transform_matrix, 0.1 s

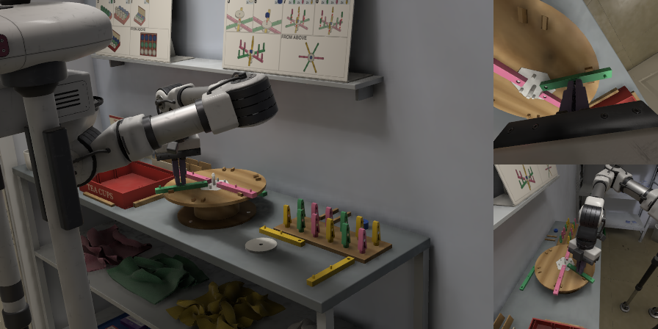R 589 138 107, 9 14 -99, -85 52 0, 3. Base. Camera -351 -1126 642, 65 70 -31, 71 -70 -7
matrix: -0.511 -0.855 0.092 0.589 -0.843 0.519 0.144 0.138 -0.170 -0.004 -0.985 0.107; gripper: 0.003
base: 0.000 0.000 0.000

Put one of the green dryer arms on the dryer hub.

matrix: -0.511 -0.855 0.090 0.589 -0.843 0.519 0.141 0.138 -0.168 -0.004 -0.986 0.105; gripper: 0.016
